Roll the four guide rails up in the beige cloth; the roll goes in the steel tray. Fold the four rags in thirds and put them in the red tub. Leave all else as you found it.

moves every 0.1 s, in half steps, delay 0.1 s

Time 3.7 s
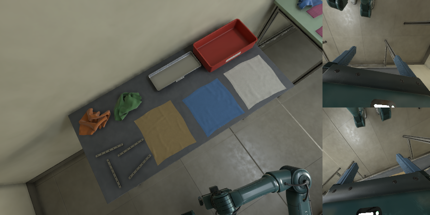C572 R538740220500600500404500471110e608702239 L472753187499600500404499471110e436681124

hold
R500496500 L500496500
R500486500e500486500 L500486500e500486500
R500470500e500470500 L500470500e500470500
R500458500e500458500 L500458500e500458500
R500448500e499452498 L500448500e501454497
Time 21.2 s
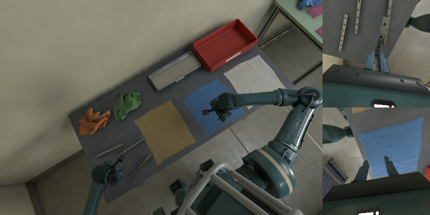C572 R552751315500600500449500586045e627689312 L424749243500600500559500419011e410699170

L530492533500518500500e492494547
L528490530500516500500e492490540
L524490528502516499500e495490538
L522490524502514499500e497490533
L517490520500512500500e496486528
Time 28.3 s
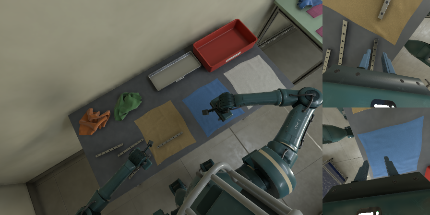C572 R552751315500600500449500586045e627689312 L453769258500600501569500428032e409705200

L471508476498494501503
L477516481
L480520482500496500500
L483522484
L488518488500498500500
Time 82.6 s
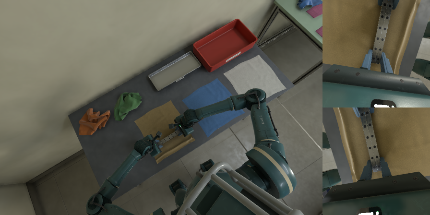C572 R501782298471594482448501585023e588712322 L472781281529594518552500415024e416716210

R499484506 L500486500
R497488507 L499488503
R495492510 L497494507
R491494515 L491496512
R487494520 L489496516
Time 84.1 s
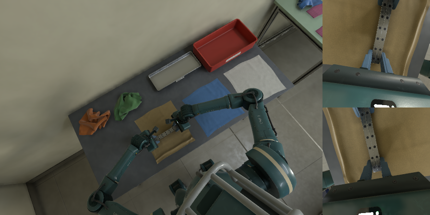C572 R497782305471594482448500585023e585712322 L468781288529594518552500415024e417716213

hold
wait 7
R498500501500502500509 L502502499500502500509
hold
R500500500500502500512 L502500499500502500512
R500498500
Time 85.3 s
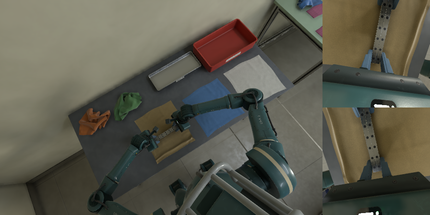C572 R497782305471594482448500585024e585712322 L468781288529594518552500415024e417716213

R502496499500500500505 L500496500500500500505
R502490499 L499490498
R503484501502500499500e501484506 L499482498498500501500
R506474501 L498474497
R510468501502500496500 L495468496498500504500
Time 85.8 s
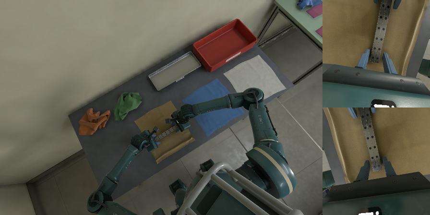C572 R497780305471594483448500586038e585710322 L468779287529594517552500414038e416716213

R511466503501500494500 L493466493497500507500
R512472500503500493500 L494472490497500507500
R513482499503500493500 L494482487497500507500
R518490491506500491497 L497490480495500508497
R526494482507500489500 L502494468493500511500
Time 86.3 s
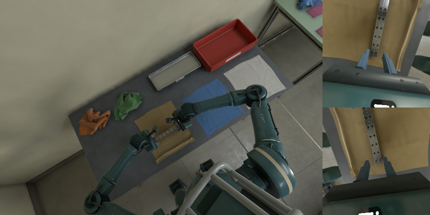C572 R500772305475596485448500586038e586705324 L466771285525596515552500414038e415712213

R533498470508500486500 L505496455491500515500
R537498465508500483500 L507496446491500515500
R538498463510500482497 L510498444491500515497e496488498
R536500464509500485500 L511500449491500515500
R534504467508500486500 L510502456491500512500
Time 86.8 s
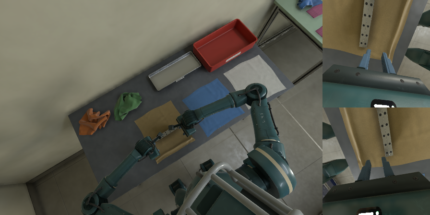C572 R508771298488599493449500586032e585703324 L468770273512599508552500414032e413709212

R529510471505500490500 L511508460492500510500
R524516474505500490500 L511518465494500509500
R523524476504500491500 L511524468494500509500
R521526480505500492500 L509526473495500508500
R516522483504500495500 L506522480
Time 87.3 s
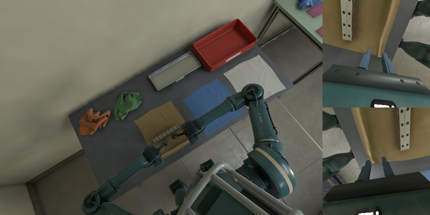C572 R516774290497600498449500586032e583704324 L471773263503600502552500414032e414711213

R508514490 L504514488499502503500
hold
R502502499499500498500
hold
hold
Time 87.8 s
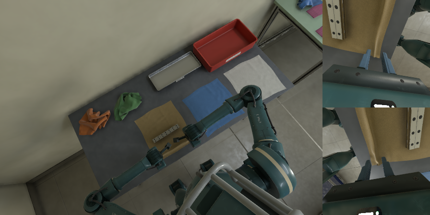C572 R518778288500600500449500586032e582706324 L472777260500600500551500414032e415712213

R500504500 L500504500
R500510500 L500510500
R502516499 L500516500
R502518499 L500518500
R500518500 L500518500
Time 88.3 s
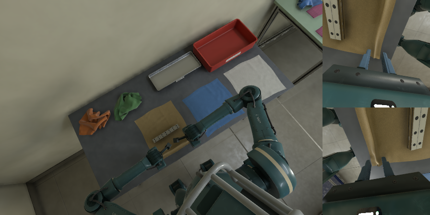C572 R518780288500600500449500586032e582707323 L472779260500600500551500414032e415713213

R499518498 L500518500
R499514498 L500514500
R500508500500500500494 L498510501500498500493
R499504503 L498504504
R498504504500500500490 L498504504500500500490
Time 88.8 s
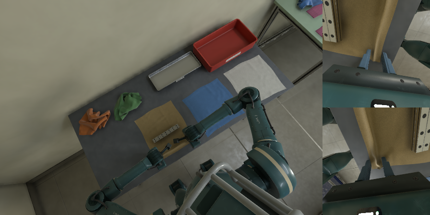C572 R518783288500600500449500586029e581709323 L472782261500600501551500414030e416715212

R498504504 L498504504
R498504504500500500496 L496504505497500499495
R497504507 L494504506
R497504507500500500495 L496504505500500500495
R497504507 L496504505
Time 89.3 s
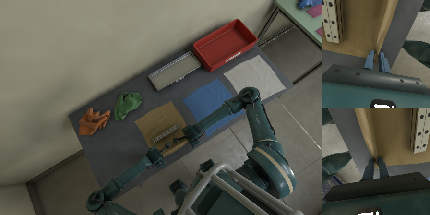C572 R517783288500600500449500586015e581709323 L471782262500600500552500414015e416715213

R499504506499500498497 L496504505500500500497
R497504507 L496504505
R499504506 L496504505
hold
hold
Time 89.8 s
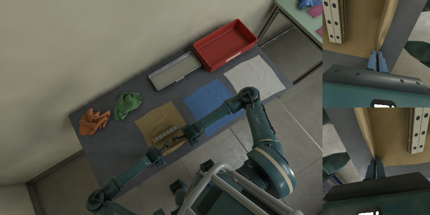C572 R517783290500600500448500586005e581709323 L470782263500600500551500414005e416715213

R499504503
R499504503500500500495 L500504500500500500495
hold
hold
hold
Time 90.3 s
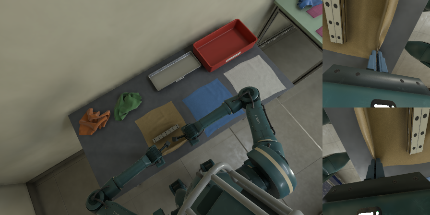C572 R516783290500600500448500586002e581709323 L470782263500600500551500414005e416715213

hold
hold
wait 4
R499496503 L498496501497500499500
R499486506497500499500 L497486502
R495476508496500498500 L496476505496500498500
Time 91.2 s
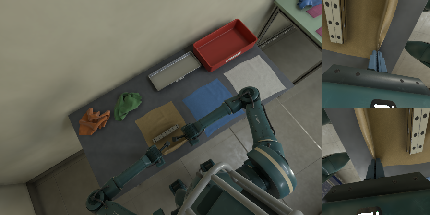C572 R516783290500600500448500586002e581709323 L470782263500600500551500414002e416714214

R495470508496500498500 L495470508496500498500
R495470510496500498500 L494470509496500498500
R492470514495500496500 L494472509493500497500
R491472515492500495500 L491472512492500495500
R489472516492500495500 L490472518492500495500
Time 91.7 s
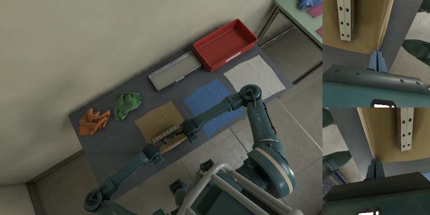C572 R515776293502600496448505586002e581705324 L469775265502600496551496414002e415711215

R488474522492500495500 L488474522491500496500
R486474523490500495500 L487476525490500495500
R485480526489500493500 L485482526490500495500
R485486526489500493500 L484486527490500495500
R485494526491500494500 L484494527490500495500
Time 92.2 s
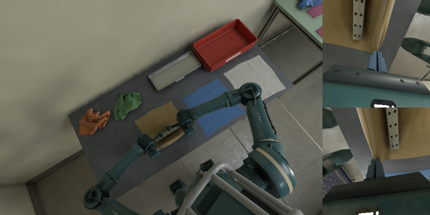C572 R512769298507599487449515585002e579702325 L466768271507599488551486415002e416708219

R485498526491500494500 L484498527490500495500
R484500527490500495500 L485500526491500494500
R484500527490500495500 L484500527491500494500
R484500524492500495500 L484502527490500495500
R485502526492500495500 L485502526491500496500
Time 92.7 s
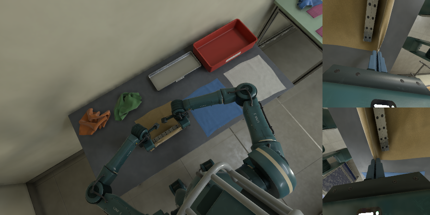C572 R507768305513597478450525583002e574702324 L461767278513597479550475417002e418707224

R485506526492500495500 L486506523492500495500
R486510523492500495500 L486510523492500495500
R487516520492500495500 L485516521492500495500
R488520522492500495500 L487520520493500497500
R490522518493500497500 L492524517493500497500
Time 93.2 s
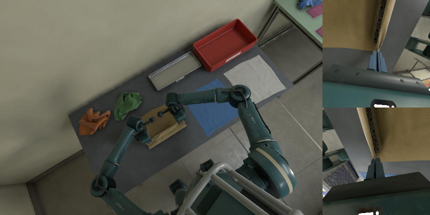C572 R504770311517594472451533581002e567703323 L457769284518594471548466419002e422708230

R494524513496500498500 L493524511494500499500
R495524508496500498500 L495526508496500498500
R496524505496500498500 L496526505496500498500
R498526504496500498500 L498526504
R499526503 L499524503497500499500
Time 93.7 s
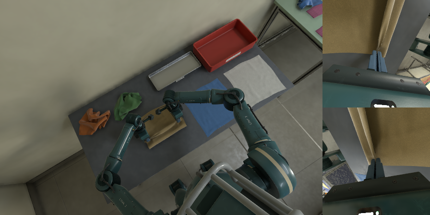C572 R502776315520592467452539579002e562707321 L456776287520592467547461421002e426711234

R500520500497500499500 L500520500497500499500
R500514500 L500514500
L498508501
hold
hold
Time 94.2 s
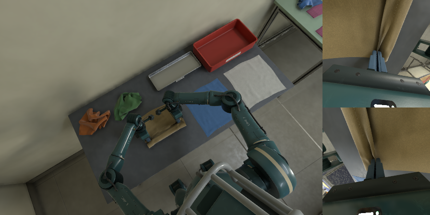C572 R502781315521591465453540578002e561709319 L456780287521591465547460422002e428713235

hold
hold
R499500503499500498510 L501500502500500500510
R499500506499500498512 L500500504500500500512
R497502507 L498500508
R495500508 L496500509
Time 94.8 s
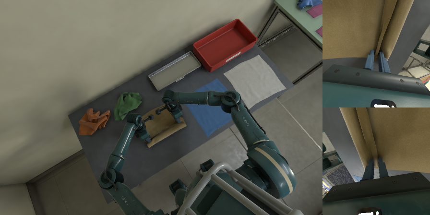C572 R502781316521591465453541578014e560709319 L455780288521592465547460422014e428713236

R494500509503500501500 L496500509
R493500511504500502503 L495502510504500502503
R491502512508500505500 L492502514508500505500
R489502516509500506500 L489502516510500505500
R490502518511500507500 L488502519511500507500
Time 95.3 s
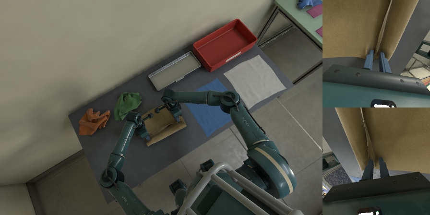C572 R500781318519593468452537580017e559709319 L454780291519593468548463420017e429713237

R489500521514500508503 L487502520512500509503
R489500521514500508500 L489502521514500508500
R488500522512500509500 L488502522513500506500
R486496523512500509500 L486496523513500506500
R486490523514500508505 L486488523514500508505
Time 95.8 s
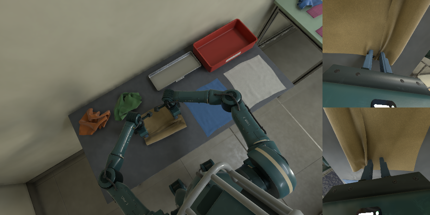C572 R497781324512597479450524583020e560707320 L451780296513597479550476417020e428712236

R485484526514500508500 L485482526515500509500
R485480526514500508500 L484482527512500509500
R483486529511500507500 L483486529511500507500
R483494529510500505500 L482492532511500507503
R479498531510500505500 L480498536510500505500
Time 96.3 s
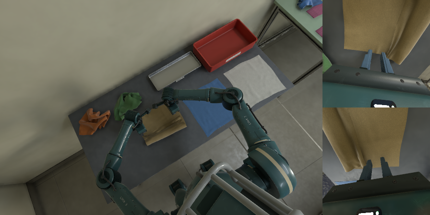C572 R492778331506599491449511585025e561704321 L446776303505599491551490415028e427709237

R477498535509500506504 L476500541510500505500
R478500537509500506500 L475500544508500505500
R480500533508500505500 L477500540508500505500
R484500527507500503500 L481500530507500503500
R488500519504500502500 L487500520504500502503
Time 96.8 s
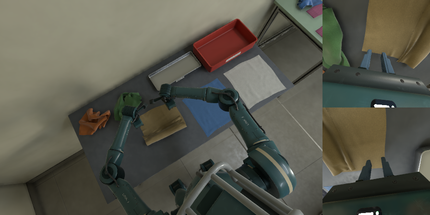C572 R487777340501600499448502586029e557704320 L440776314501600498552498414028e430708241

L493500511
R499500503 L499500506501500502500
hold
hold
hold
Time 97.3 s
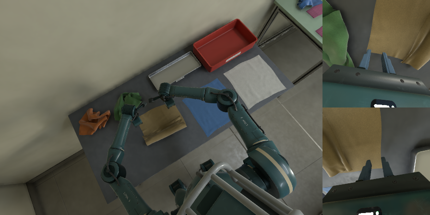C572 R486777341500600500448500586029e555704319 L439776316500600500552500414031e432708243

hold
R504504502500504500500 L499504503500502500500
R508508502500506500500 L501508506500506500500
R513512502500508500500 L504512510500508500500
R513514502500508500500 L502514511500510500500
R510516501500508500500 L501514509500508500500
R508516502500506500500 L501514506500506500500
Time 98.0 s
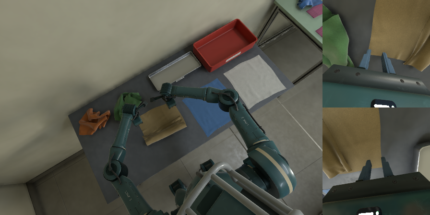C572 R488779342500600500453500588029e557705320 L439779318500600500547500412031e434709245

R506516501 L500516504
R506514501 L499516503
R502512499 L501512502
R500510500500500500496 L501508502500500500494
R499506498 L502510499
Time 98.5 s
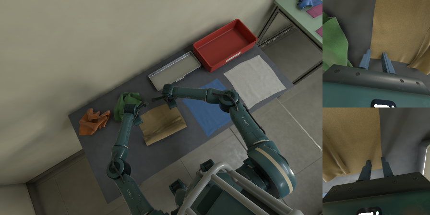C572 R490783342500600500455500589029e558707319 L439782319500600500545500411031e436710246

R502504496500500500494 L502510496500500500494
R504504495 L503510493
R504504495500500500496 L503510493500500500496
R504504495 L502510492
R502504496500500500495 L502510492500500500495
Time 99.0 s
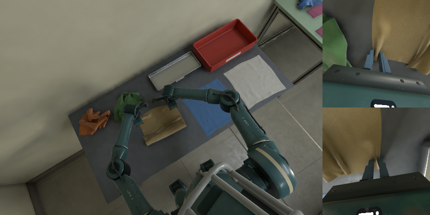C572 R490783341500600500455500589015e558707320 L440782318500600500544500410016e436710245

R504504495 L502510492
R502504496499500498497 L501510494500500500497
R504504495 L502510492
R502504496 L502510492
R502504496
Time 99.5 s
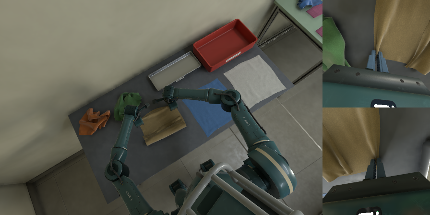C572 R491783340500600500455500589005e559707320 L441782317500600501544501410007e434710244

hold
R502504499500500500495
hold
hold
hold
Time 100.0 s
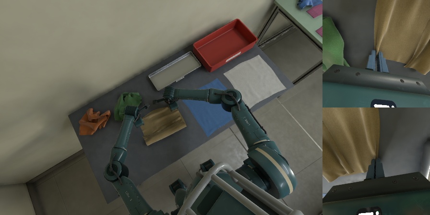C572 R491783339500600500455500589002e560707320 L441782316500600501544501410007e434710244

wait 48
L501508497
R500502500 L501506497
R500500500 L499502498
R500496500 L499498498
R502488499 L500490496
R502478496503500501500e510480508 L503478493
R505468492504500502500 L504468491503500501500
R507462489504500502500 L506462487506500501500
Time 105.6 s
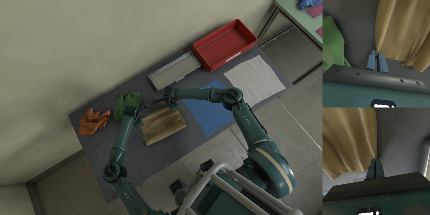C572 R491780339500600501455499589002e561705321 L441779315500600501544501410007e432709243

R508458486504500502500 L507458484507498503500
R507458484506500501500 L508458483505498504500
R508460483507500503500 L510460482504500502500
R510462482507500503500 L509462480506500501500
R512464478507500503500 L510462478507500503500
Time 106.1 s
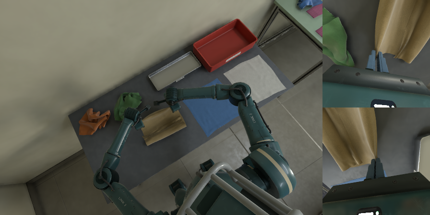C572 R493770335497600506455494589002e567698324 L443769311497600505545506411007e425704237

R513462475507500503500 L513462475507500503500
R514466473507500503500 L514464473507500503500
R514470473507500503500 L514466470507500503500
R514472470507500503500 L514470470507500503500
R516476469509500504500 L516474469509500504500e482482474
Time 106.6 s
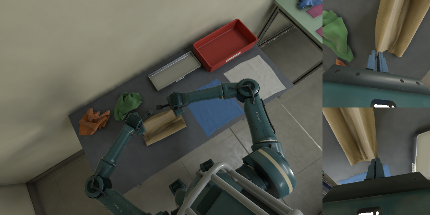C572 R497760328494599513456486589002e573693325 L447758304494599513544514411007e419700230

R517478466509500504500 L517476466509500504500
R518480465509500504500 L519478462507500503500
R520486464507500503500 L518486461507500503500
R519490462507500503500 L519490462508500505500
R519494462508500505500 L520496460508500505500
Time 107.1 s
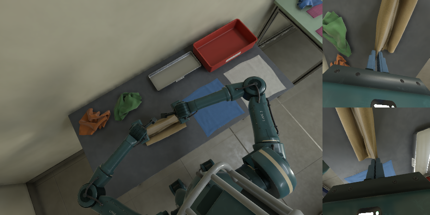C572 R501755320490598519456478587002e578690326 L451753295490598520544522413007e415697223

R519498462509500504500 L520498460507500503500
R519502462507500503500 L520502460507500503500
R519504462506502501500 L520502460507500503500
R519504462507500503500 L518504461507500503500
R519506462508500502500 L517504463507500503500
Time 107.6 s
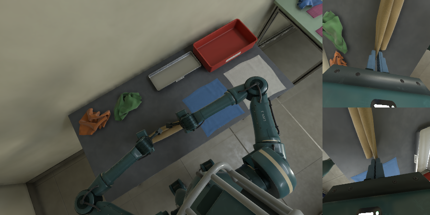C572 R506755309487596526458470586002e581690326 L457753284486595527543530415007e412698216

R518510465507500503500 L517508463507500503500
R515514467507500503500 L517514466507500503500
R514520470507500503500 L516522469507500503500
R514526473508500502500 L514526470507500503500
R514530473507500503500e487516498 L514530470507500503500
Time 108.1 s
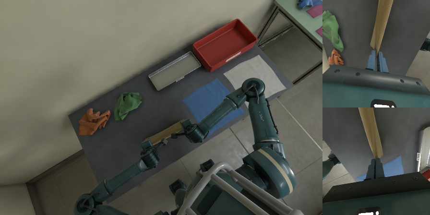C572 R511758300484593533458463583002e579693326 L461757275483593533541537417007e411701212

R511530477507500503500 L513530475507500503500
R509530480507500503500 L511532479504500502500
R508532483507500503500 L507532481504500502500
R508532486 L508532483506500501500
R508532486504500502500 L508532486506500501500e504516495
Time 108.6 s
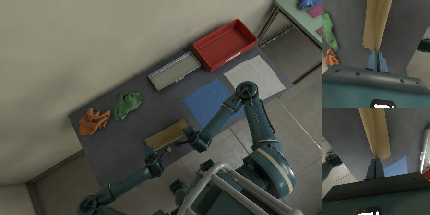C572 R513766294481590538459457581002e576699325 L464765269481591538540543419007e412707209

R505532490504500502500 L505534490504500502500
R505532492504500502500 L505534492
R504532495 L503532493503500501500
R502532496503500501500 L503532493
R501532497503500501500 L502532496
